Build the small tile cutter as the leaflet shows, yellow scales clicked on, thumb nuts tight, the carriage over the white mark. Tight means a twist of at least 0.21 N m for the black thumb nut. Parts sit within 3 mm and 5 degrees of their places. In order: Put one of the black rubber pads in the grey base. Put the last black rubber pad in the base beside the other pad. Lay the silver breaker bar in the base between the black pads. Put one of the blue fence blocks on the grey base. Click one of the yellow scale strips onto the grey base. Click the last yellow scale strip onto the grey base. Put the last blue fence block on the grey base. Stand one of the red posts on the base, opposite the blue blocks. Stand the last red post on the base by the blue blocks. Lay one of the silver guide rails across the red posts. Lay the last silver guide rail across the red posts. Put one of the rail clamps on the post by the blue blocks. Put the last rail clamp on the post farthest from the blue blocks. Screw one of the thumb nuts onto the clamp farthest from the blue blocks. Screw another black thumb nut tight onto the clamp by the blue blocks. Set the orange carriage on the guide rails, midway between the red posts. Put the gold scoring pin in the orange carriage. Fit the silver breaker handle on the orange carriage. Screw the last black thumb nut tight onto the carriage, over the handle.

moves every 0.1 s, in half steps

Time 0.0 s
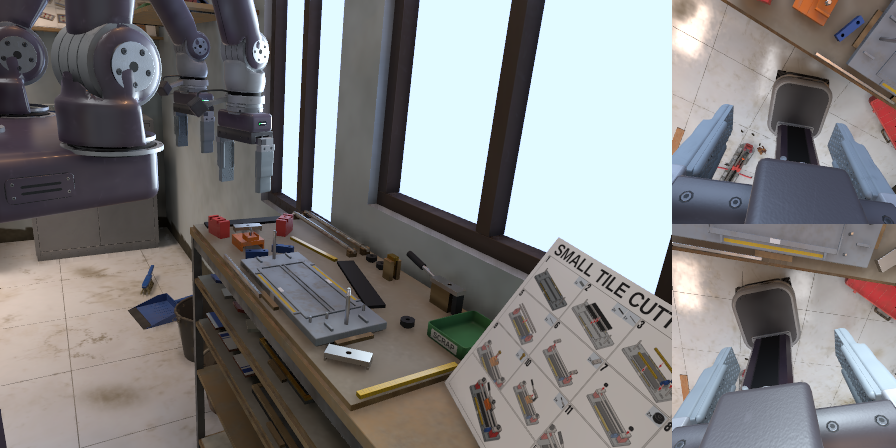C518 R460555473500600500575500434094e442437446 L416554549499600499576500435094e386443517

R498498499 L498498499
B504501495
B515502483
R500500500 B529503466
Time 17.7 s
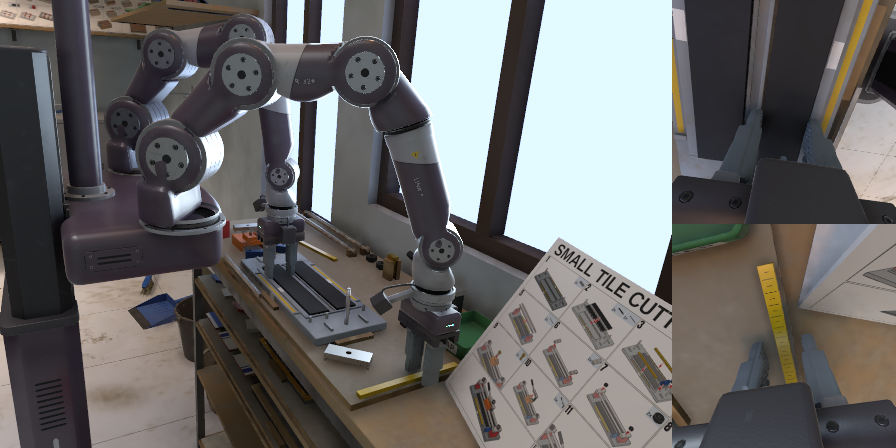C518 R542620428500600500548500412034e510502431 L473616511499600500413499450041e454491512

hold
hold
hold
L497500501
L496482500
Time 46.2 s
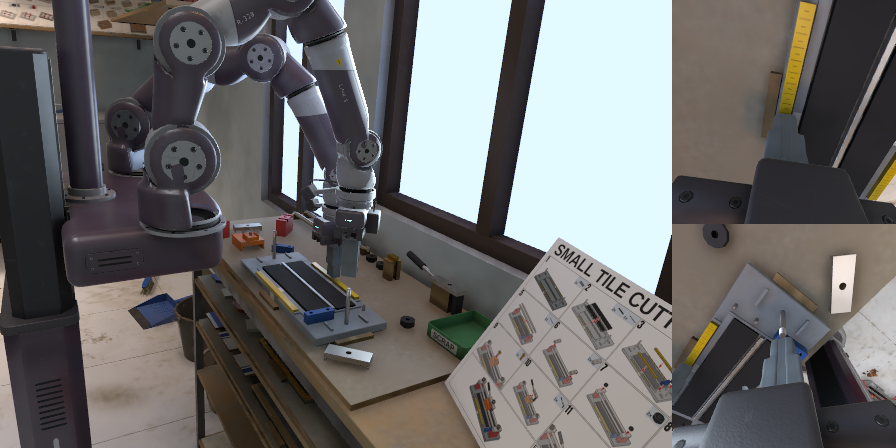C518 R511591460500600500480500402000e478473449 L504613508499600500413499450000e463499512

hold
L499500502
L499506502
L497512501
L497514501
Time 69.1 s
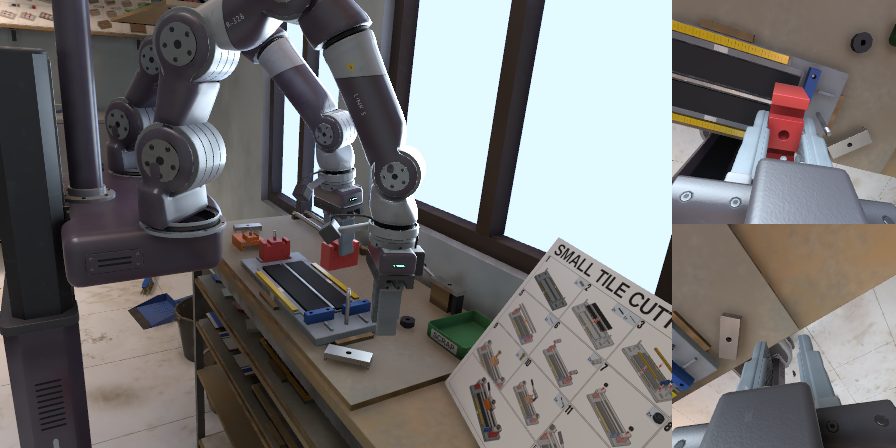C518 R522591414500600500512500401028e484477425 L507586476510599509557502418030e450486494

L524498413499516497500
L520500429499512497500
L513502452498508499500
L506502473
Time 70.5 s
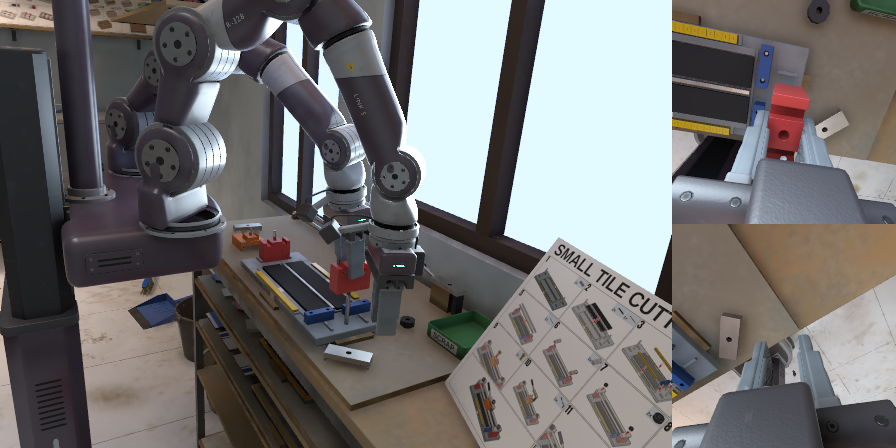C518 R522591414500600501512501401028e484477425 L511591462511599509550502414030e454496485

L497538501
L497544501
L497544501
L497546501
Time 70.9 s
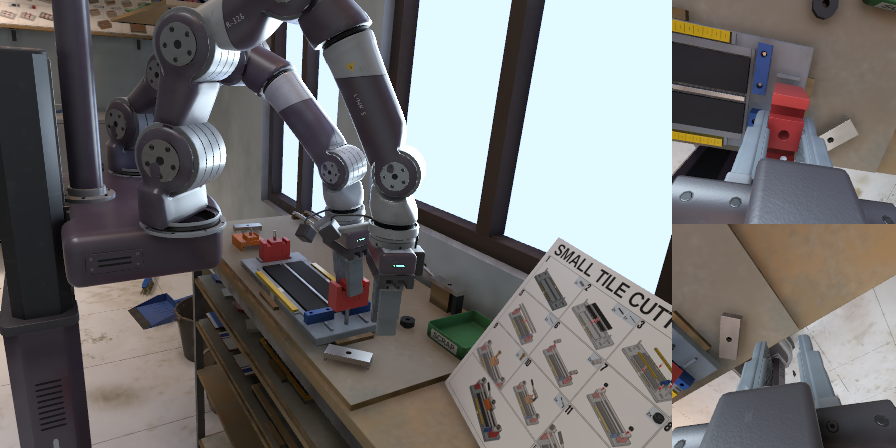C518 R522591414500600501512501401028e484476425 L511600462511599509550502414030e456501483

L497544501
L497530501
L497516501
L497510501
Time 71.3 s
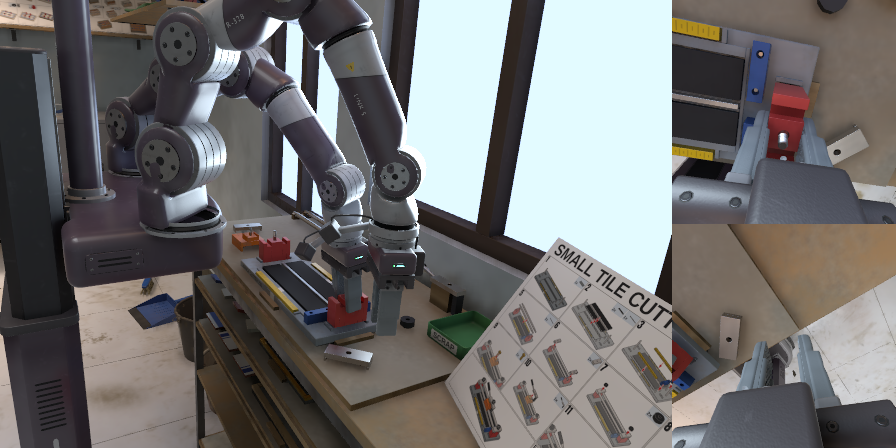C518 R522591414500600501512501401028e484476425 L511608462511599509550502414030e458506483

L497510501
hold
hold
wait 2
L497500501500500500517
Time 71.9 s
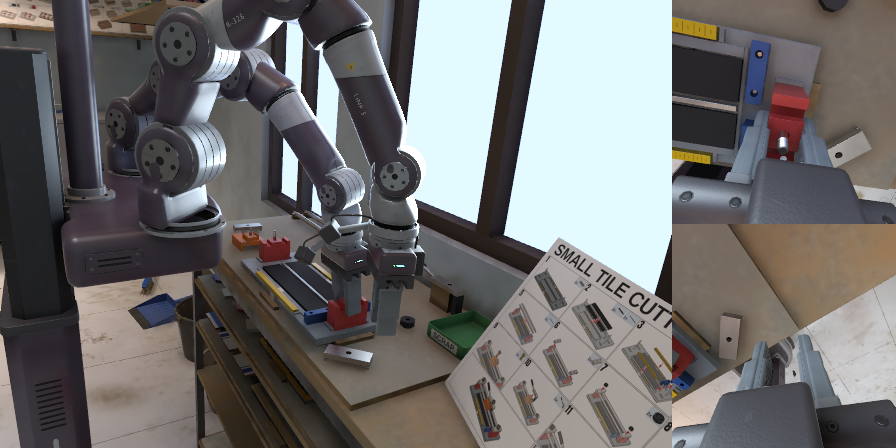C518 R522591414500600501512501401028e484477425 L511609462511599508550502414030e458507482

hold
hold
hold
L497484501
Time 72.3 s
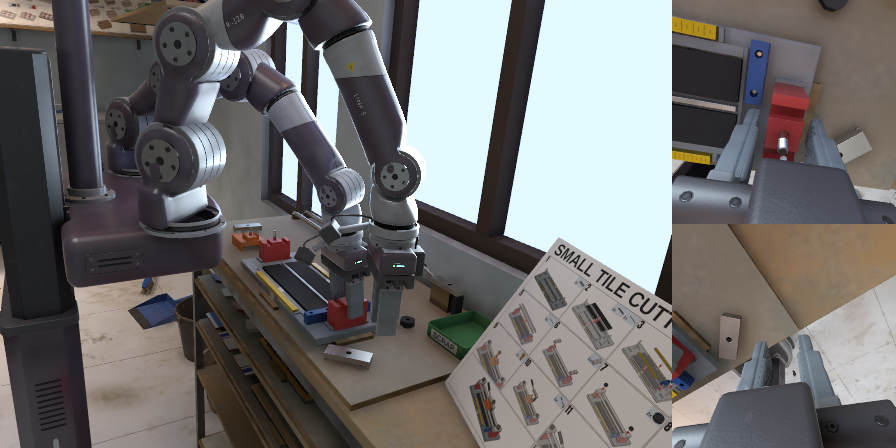C518 R522591414500600501512501401028e484477425 L511609462511599508550502414047e458507482

L497462501
L497442510498498499500
L495428525498494499500
L494430552498484499500
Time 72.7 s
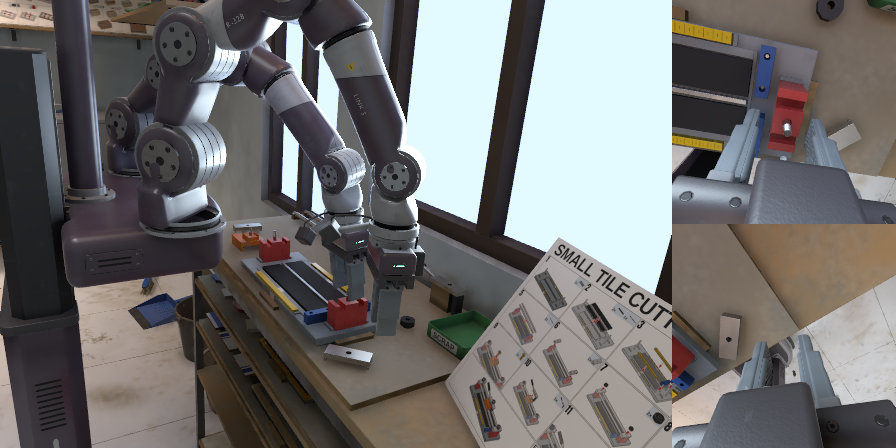C518 R522591414500600501512501401028e484477425 L511599464512599508552500415047e456499485

L492440578498476499500
L490454598497468498500
L487468608498466496500
L487476612498464496500
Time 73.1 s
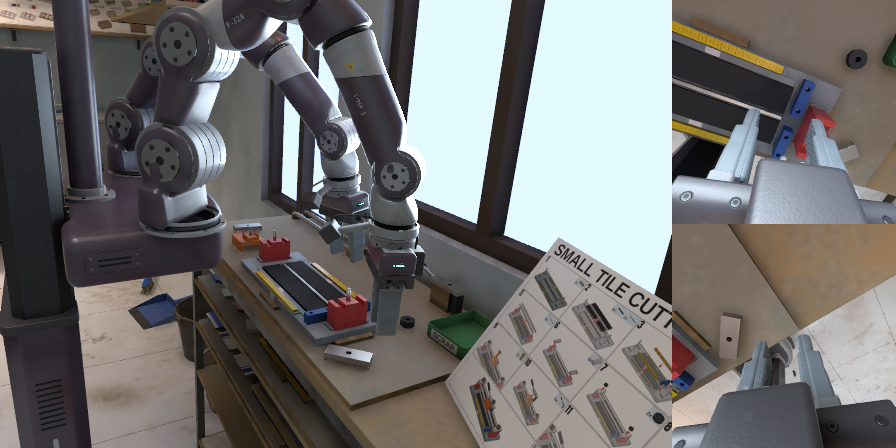C518 R522591414500600501512501401028e484477425 L509589482513599508568497427047e452487496

L489484613498464496500
L489488613498464496500
L489492613498464496500
Re500502500 L489494613498464496500e498480556
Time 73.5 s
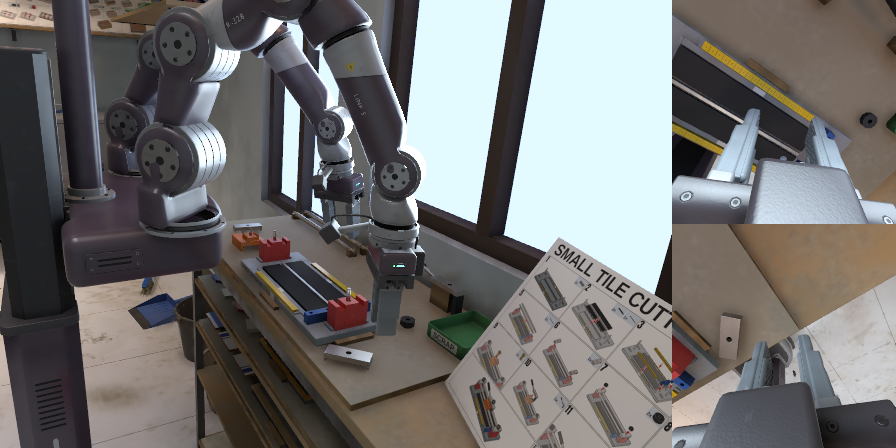C518 R522591414500600501512501401028e484477425 L507586505514599508584493447047e449482509

L488496615498464496500
L488498615496464495500
L489500616496464495500
L490502614498464496500
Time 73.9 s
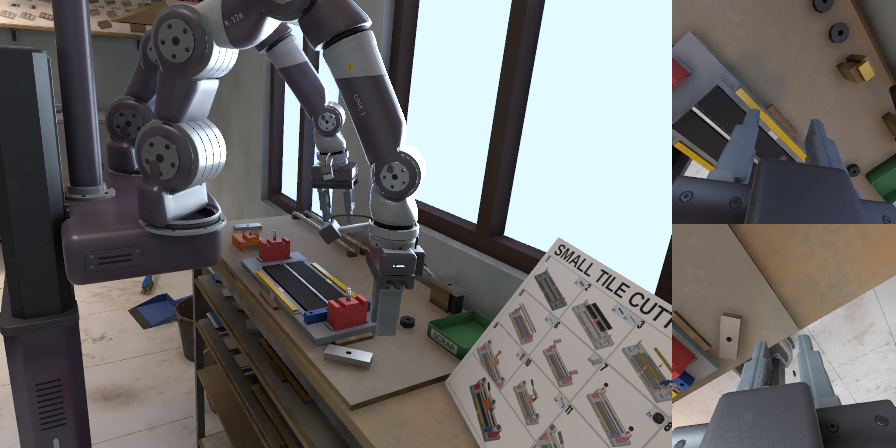C518 R522591414500600501512501401028e484477425 L505586529515599508595488470047e448479521

L489502613498464496500
L488504615498464496500
L488504615496464495500
L488504615497464494500
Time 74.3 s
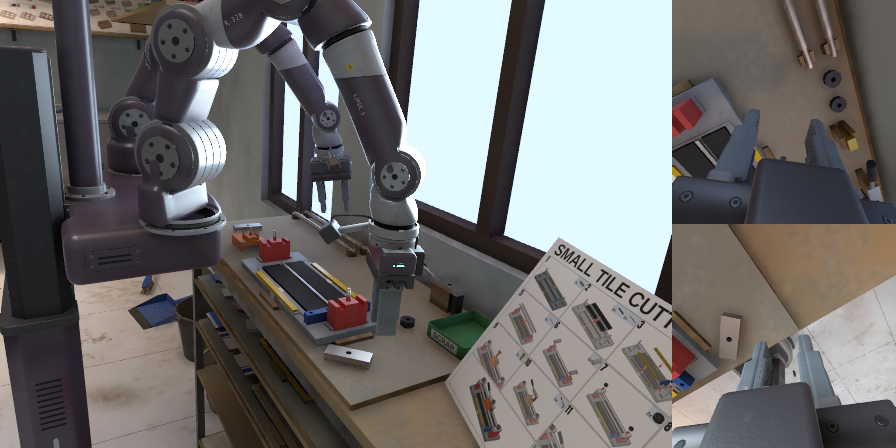C518 R522591414500600501512501401028e484477425 L503587552515599508599486495047e447480533

L489504616497464494500
L488506615496464495500
L488506615496464495500
L489506613498466496500
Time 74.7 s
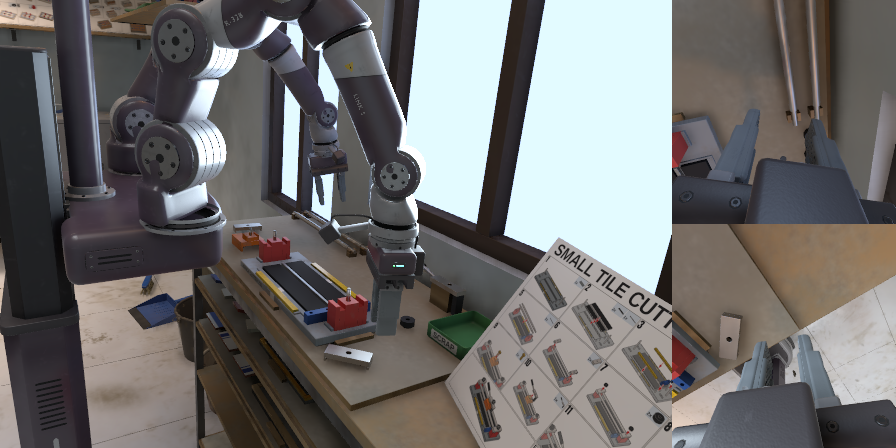C518 R522591414500600501512501401028e484477425 L501588575516598509596482521047e446484546

L490506611498466495500
L489504604497468494500
L490502591496470495500
L493498569498478496500
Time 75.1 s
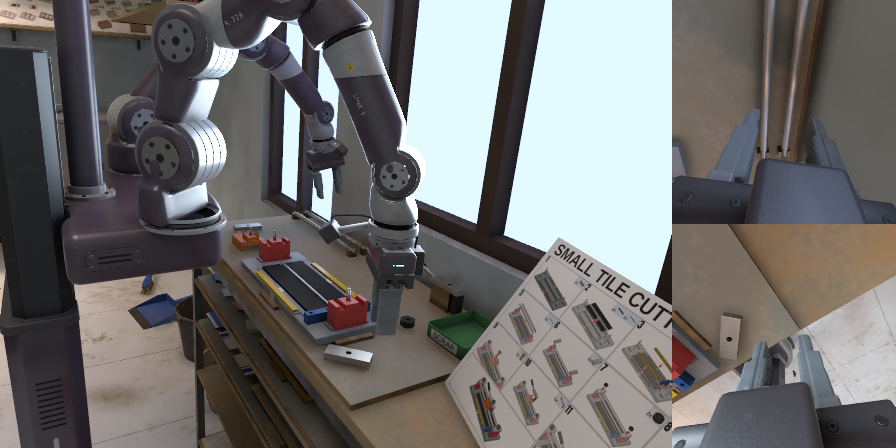C518 R522591414500600501512501401028e484477425 L499589596517598509588481543047e445490557

L496496544501486498500
R498498499 L496494523
L498494508501498498500
L497498501
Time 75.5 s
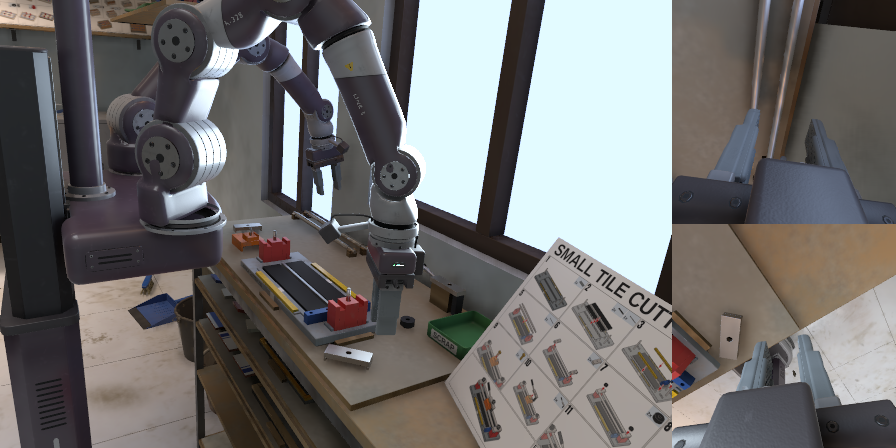C518 R522591414500600501512501401028e484477425 L498589602518598510585480548047e445492560

hold
hold
L507522504500500500490
L514550508
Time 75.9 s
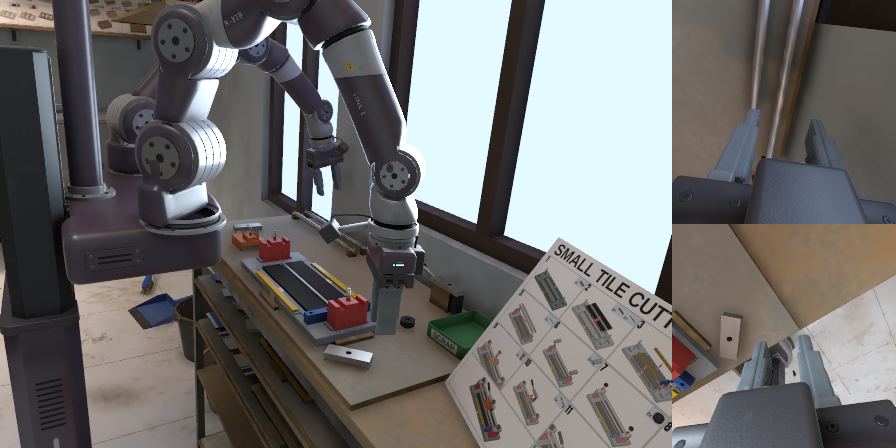C518 R522591414500600501512501401028e484477425 L499590603518598510585479549041e445493560

L519576511
L521588512
L516588509500498500500
L509580505
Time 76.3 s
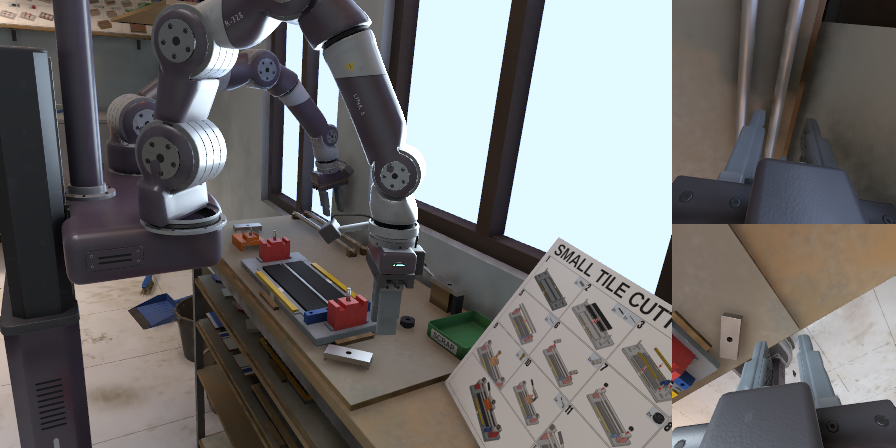C518 R522591415500600500512500401028e484477425 L503608605517598509585481549037e451507564

L503564502
L500550500
L500530500
L500516500
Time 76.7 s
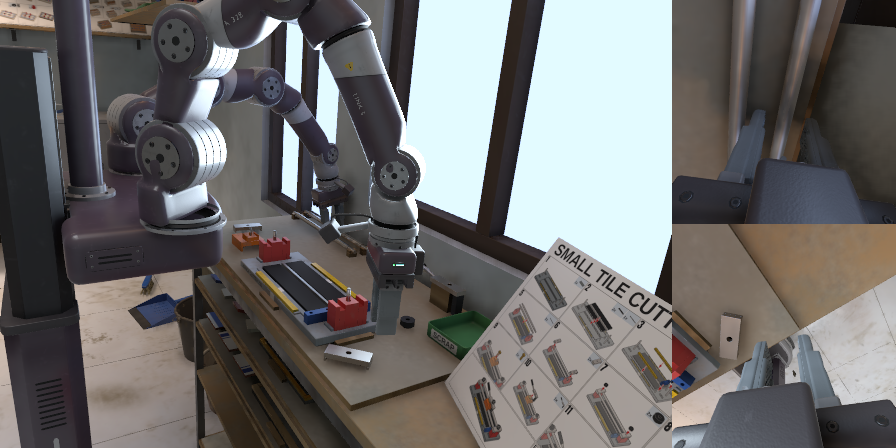C518 R522591414500600500512500401028e484477425 L503619605517598510585481549037e454516566

hold
hold
hold
L497498501500500500464
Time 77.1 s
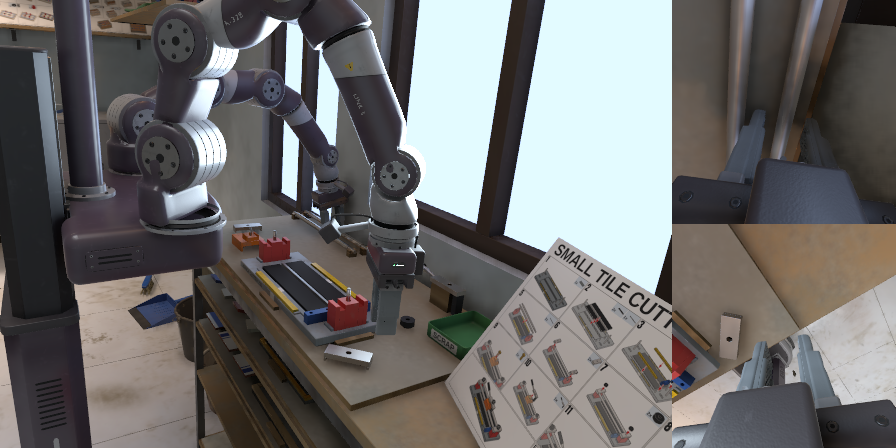C518 R522591414500600500512500401028e484477425 L503619605517598510585480549037e454516566

hold
hold
hold
L499488497
L497470494
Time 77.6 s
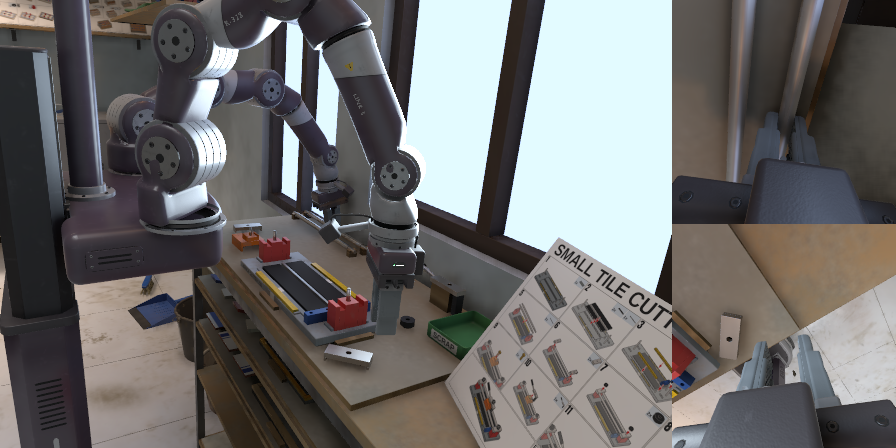C518 R522591415500600500512500401028e484477425 L503619605517598510585481549013e454516566

L493452475
L488446447
L484446419
L480450401500502500500
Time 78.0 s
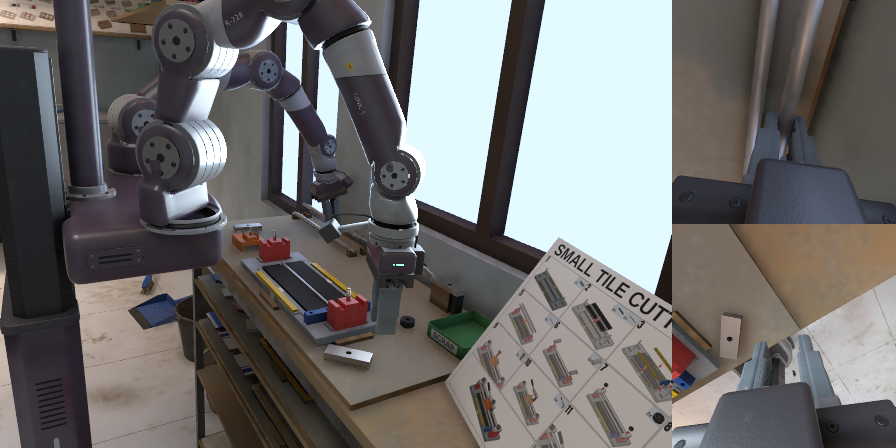C518 R522591415500600500512500401028e484477425 L502610596517598510584480549013e452504560

L479458391
L478466389
L478468389
L476470388
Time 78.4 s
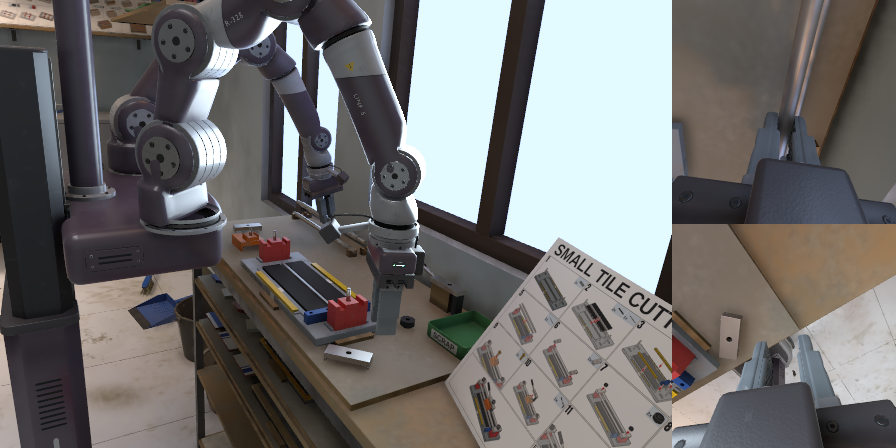C518 R522591414500600500512500401028e484477425 L498602573518598511585479549013e450491547

L476474388
L477476386
L477478386
L476480385
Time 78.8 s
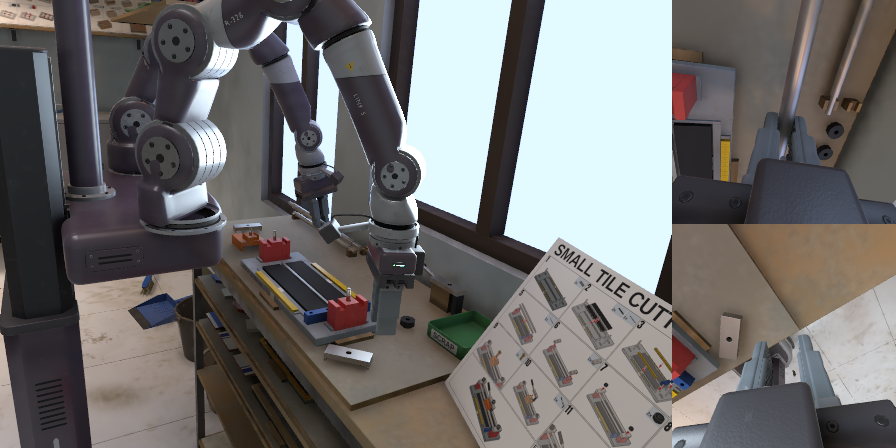C518 R522591414500600500512500401028e484477425 L494598550517598511585479549013e447483532

L476482385
L476484385
L477488386
L476492385
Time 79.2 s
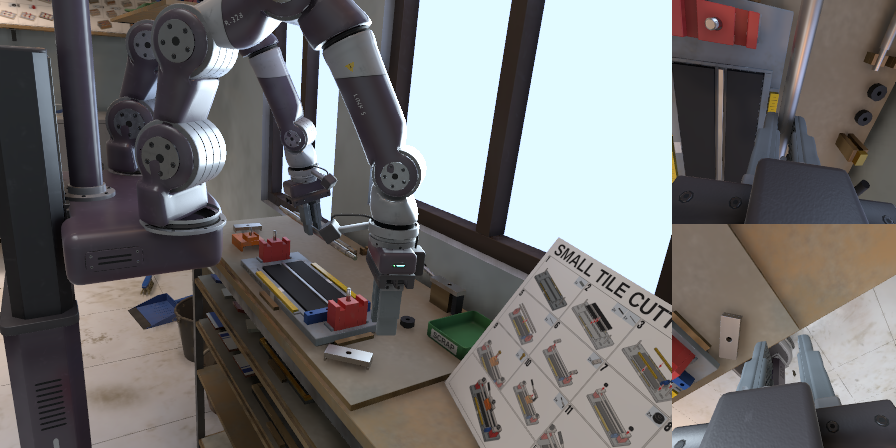C518 R522591414500600500512500401028e484477425 L490595526517598512585479549013e443480519

L475496387
L477500390
L479510403
L482522423
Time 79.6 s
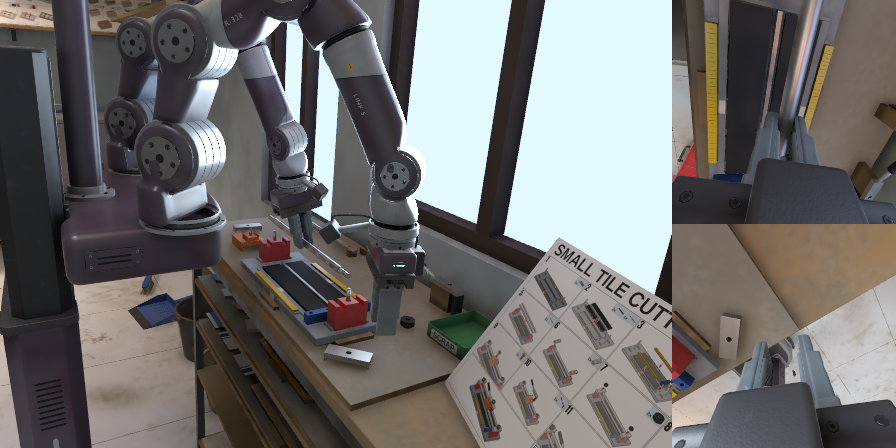C518 R522591414500600500512501401028e484477425 L486596504517598512585479549013e440481506

L487526449
L492522477
L497514494
hold
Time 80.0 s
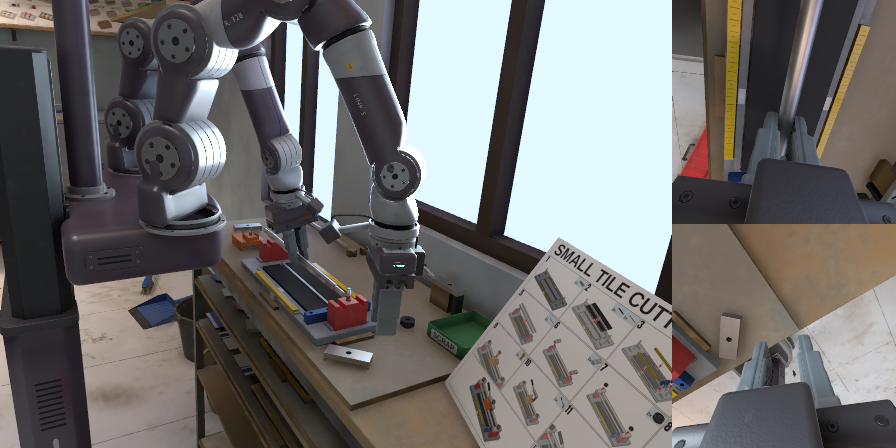C518 R522591414500600501512501401028e484477425 L485601497517598511585480549013e441485502

hold
hold
L498500496495500497500
L498506495493500496500
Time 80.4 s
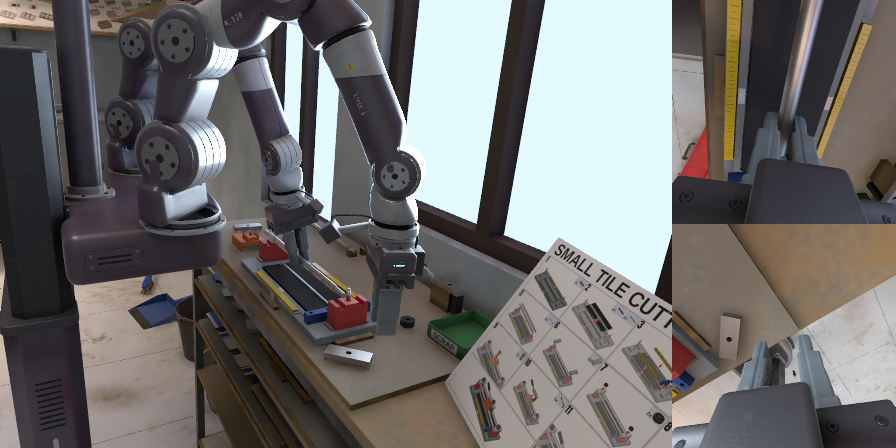C518 R522591414500600501512501401028e484477425 L485601497518598510585480549013e441485502

L498516499495498497500
L496522502
L495514504
L494504506e495512502
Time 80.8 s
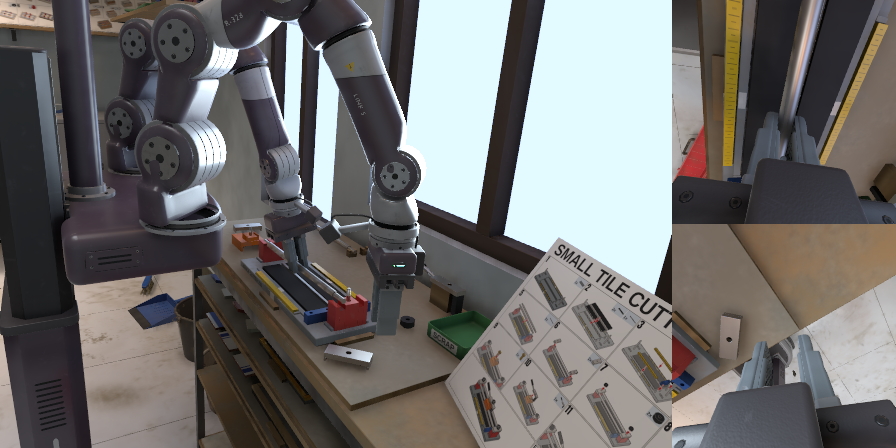C518 R522591414500600501512501401028e484477425 L485606497519598508584480550013e443488502

Re502500501 L496504502504500500500e493514501
L495510502506500501500e501520494
L497506501503500502500e506512494
Le501504498
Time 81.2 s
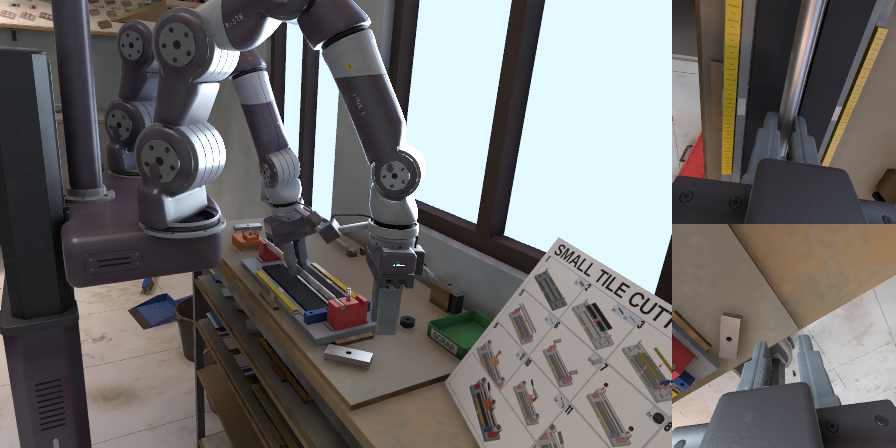C518 R522591414500600501512501401028e484477425 L485607497518598511585479549013e442490502

L497500501500500500500
hold
hold
R497498501500500500524 L497502501500500500521
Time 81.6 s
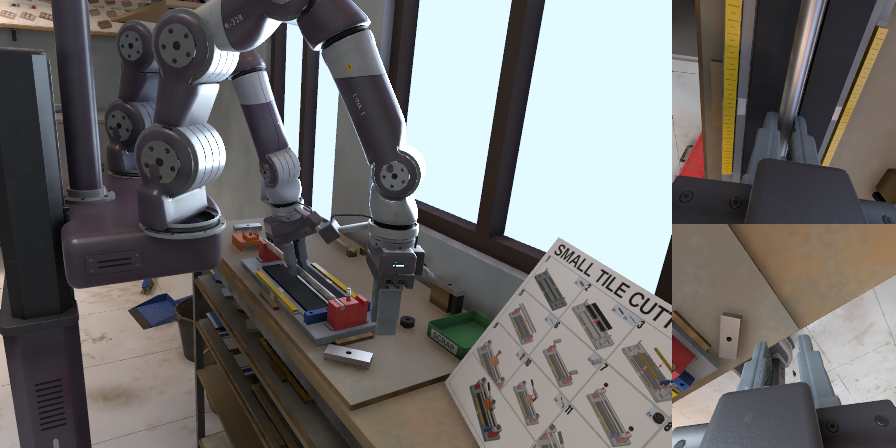C518 R522591414500600501512501401028e484477425 L485607497518598511585479549013e442490502

hold
hold
hold
R498498503 L499496502
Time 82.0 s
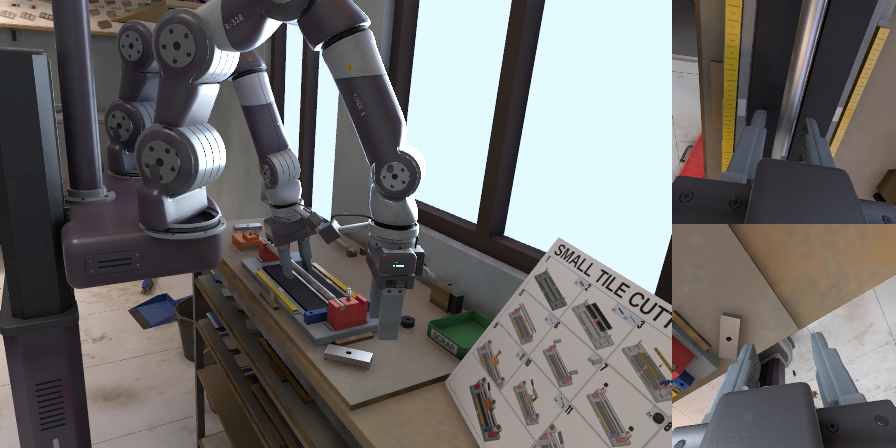C518 R522591414500600501512501401052e484477425 L485608497518598511585479549034e442491502

R491504516498506499500 L497476501
R485512531498514499500 L498458503
R478520547500524500500 L499450522499500502500
R472526558500528500500 L502456545
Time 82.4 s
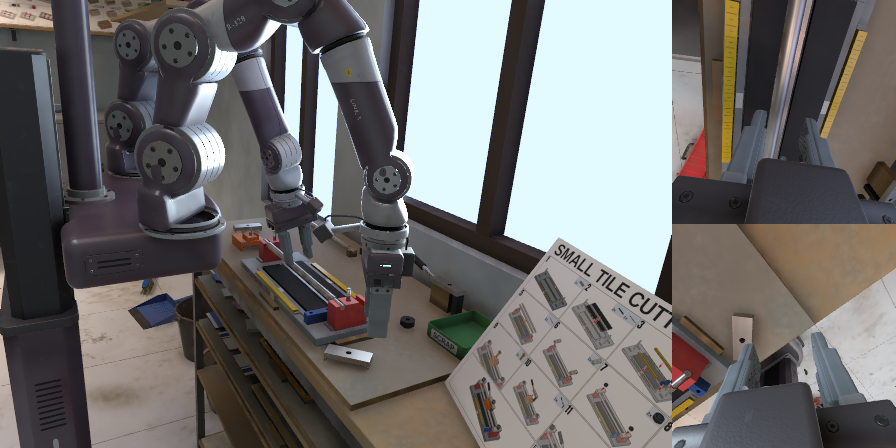C518 R519594421500600500499500400052e484477428 L485600500517598510585480549034e439485504

R470530566500530500500 L506464570498500503500
R471528564501532498500 L507470589497500505500
R474524559503530499500 L507476601499500506500
R477520549502524501500 L509480606499500506500
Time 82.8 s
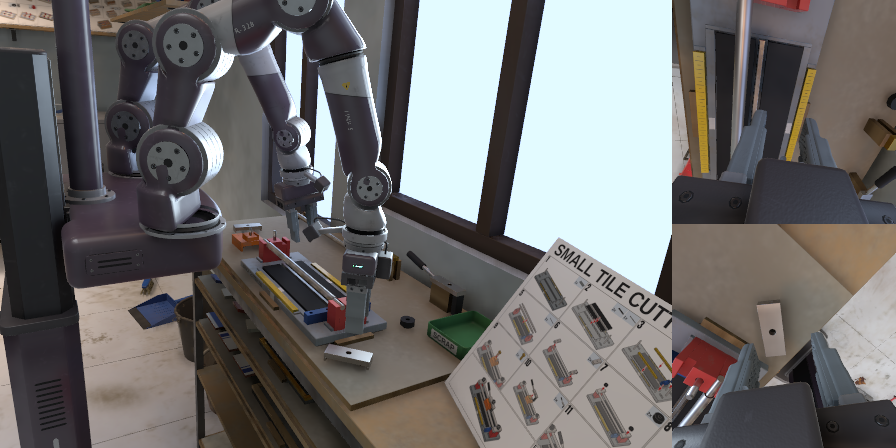C518 R514600434500600500478500402052e486479435 L487594518514599508586484549034e439480514

R483514534500516500500 L508484608499500506500
R488508521501510498500 L508486608500500504500
L508488608500500504500
R496500502 L506490607499500506500
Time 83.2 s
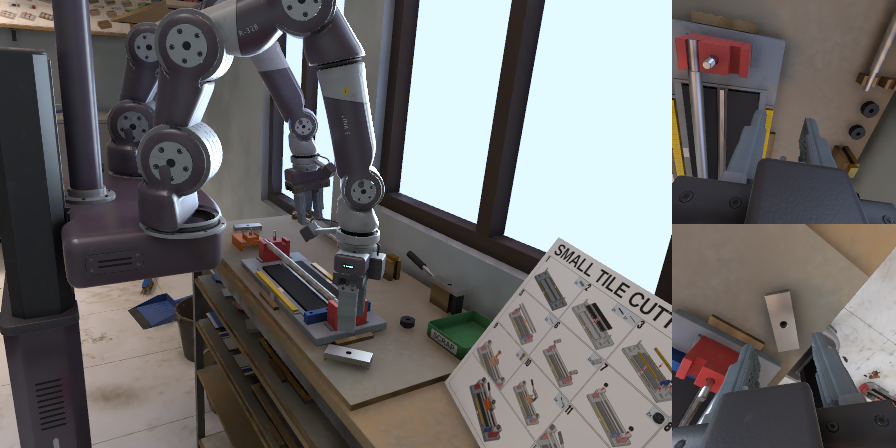C518 R512602437500600500472500404052e486480437 L489591540510599505586489549034e440479526

L508490608499498506500
L508490608500498504500
L508492608500500504500
L508492608500500504500
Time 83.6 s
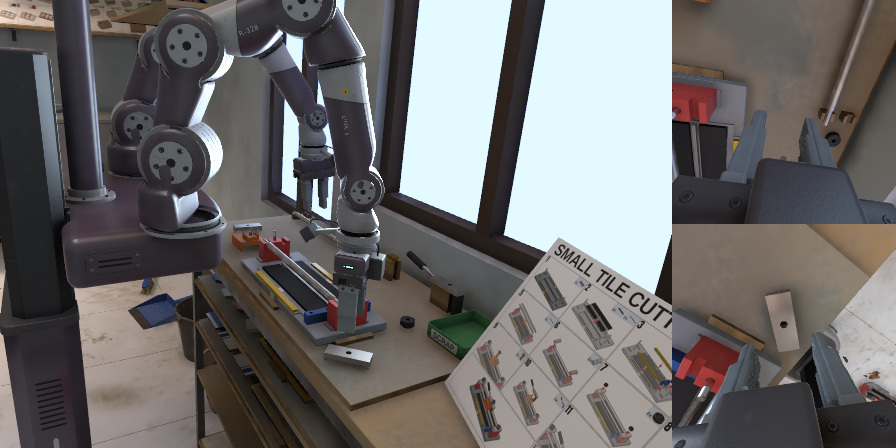C518 R512602438500600500472500404052e486480437 L490590563506600503586493550034e442482538

L508494608499500506500
L508494608499500506500
L507494605499500506500
L507496601500500504500
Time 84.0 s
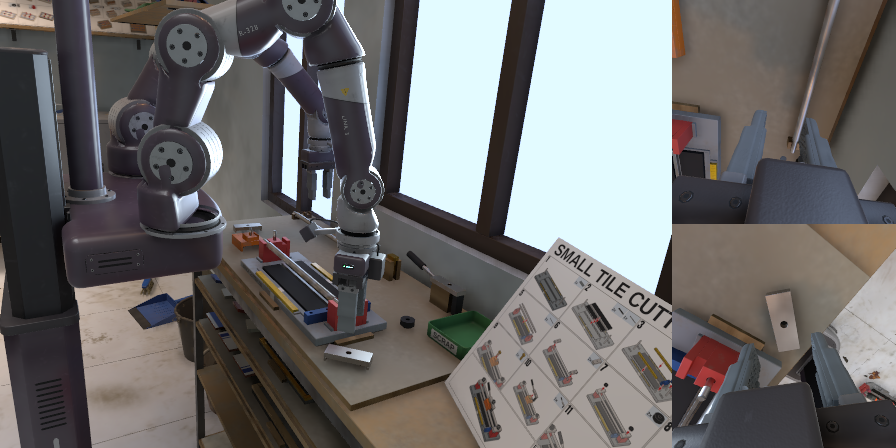C518 R512602438500600500472500404052e486480437 L492588585502600500587498550034e445488551

L506498591500500504500
L503498575
L503498552501500503500
R498498499 L501498531
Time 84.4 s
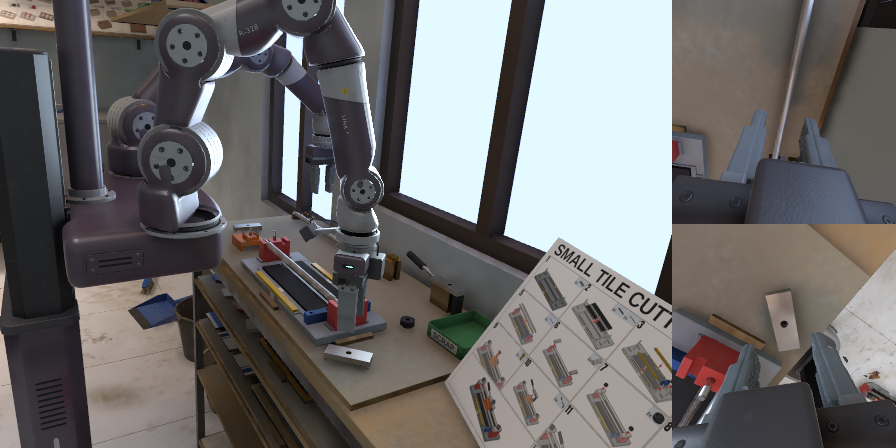C518 R512602438500600500472500404052e486480437 L493588598499600499587501550034e446496560

hold
hold
L498498499
hold
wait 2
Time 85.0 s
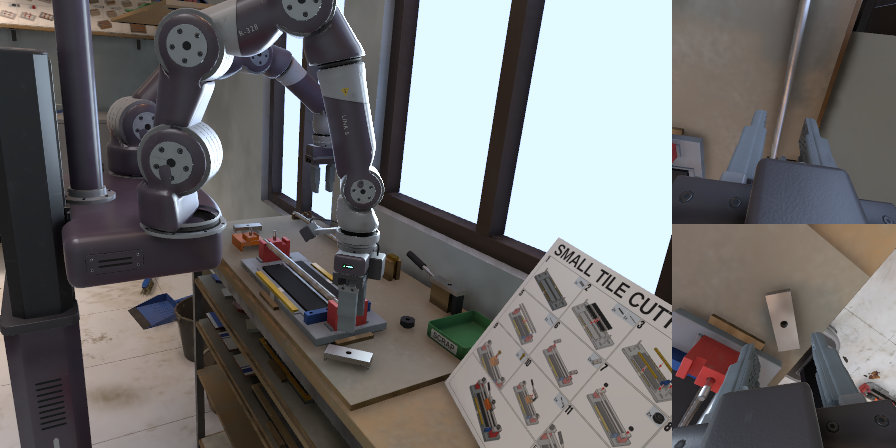C518 R512602438500600500472500404052e486480437 L493588599499600500587501550034e447497560

hold
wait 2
R499520497 L500524500
R499542497 L502552501
R500556500499500502500 L503578502
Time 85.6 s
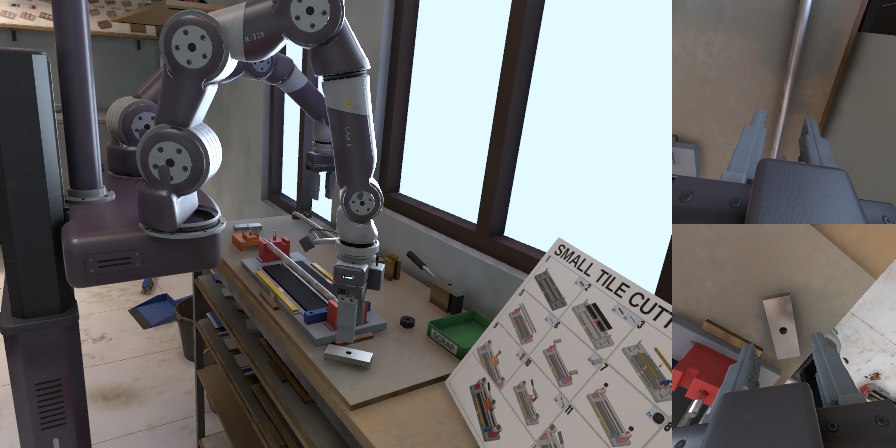C518 R512608437500600500472500404052e490484437 L493595600499600500587501550034e448500561

R500556500 L505588503
R498548499 L502588501
R497536498 L498580499
R497522498501500498500 L498564499
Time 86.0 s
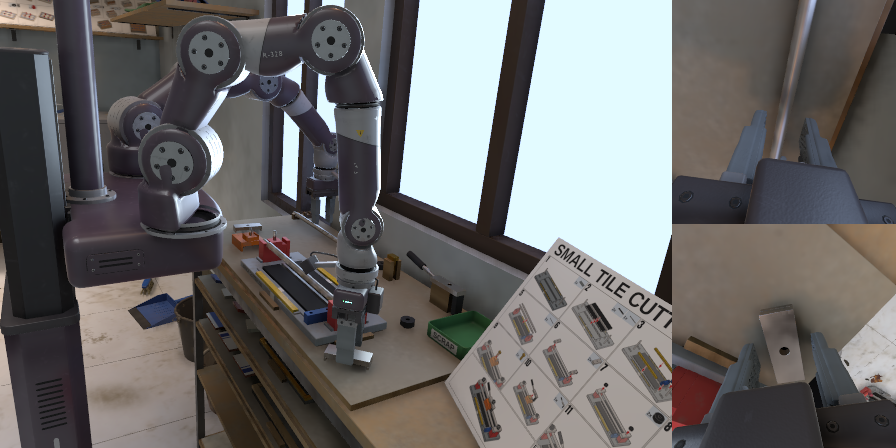C518 R512618437499600499472499404052e496492437 L494614600499600499587501550034e452512564

R496510500 L498548499
R498502499 L500530500
L498516499
hold
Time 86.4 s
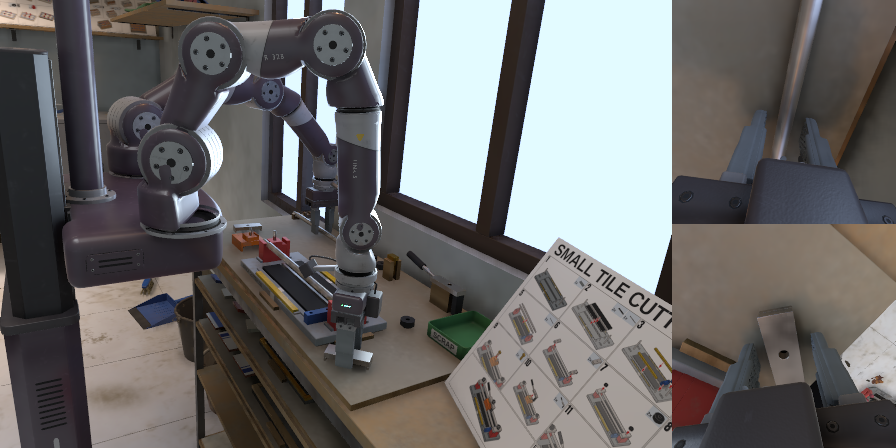C518 R512619437499600500472500404052e497494437 L494620600499600500587501550034e453518565

hold
hold
hold
L499498502500500500466
hold
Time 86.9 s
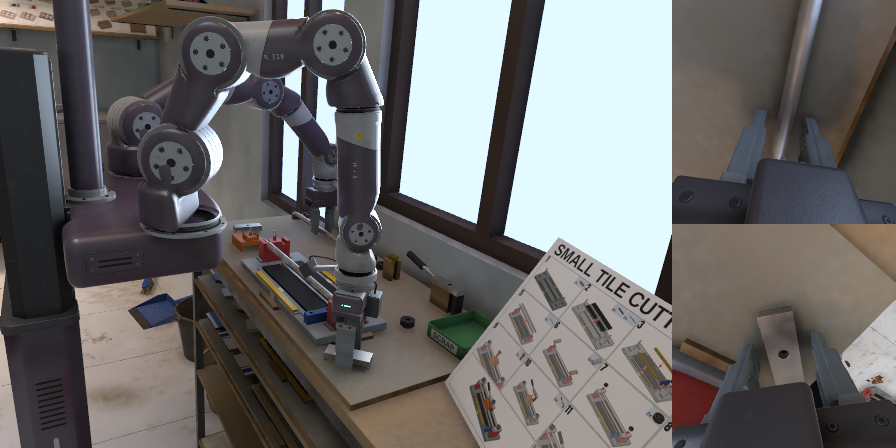C518 R512619437499600500472500404052e497494437 L494620600499600500587501550020e453518565

hold
L498498499
L498496499
L499480497
L499462490
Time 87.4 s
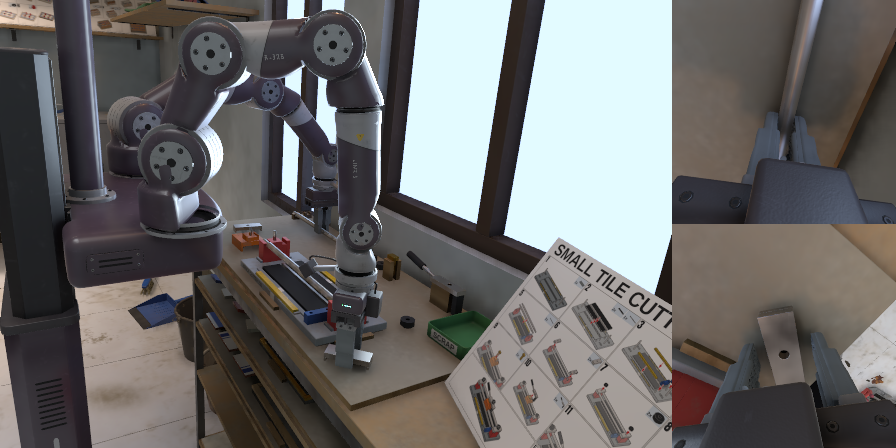C518 R512619437499600500472500404052e497494437 L494619600499600500587501550014e453517565

L497450469
L496446442
L497450420
L497454404
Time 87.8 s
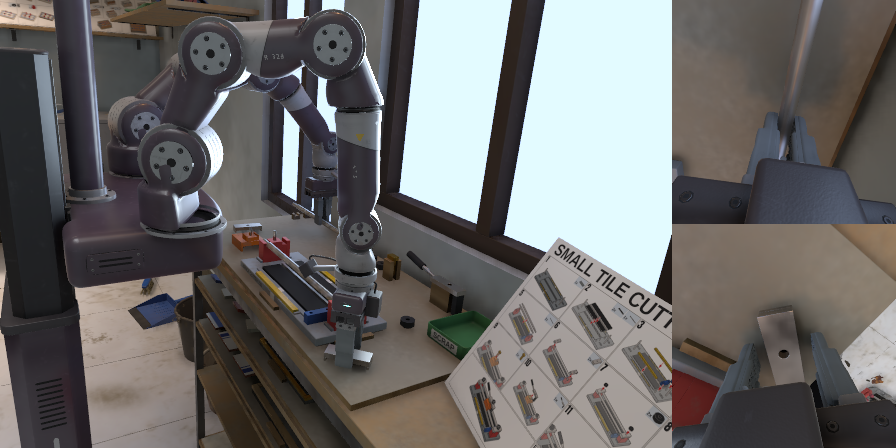C518 R512619437499600500472500404052e497494437 L494609590500600500587500550014e452505558

L497462397
L497466397
L495470396497500501500
L496470394
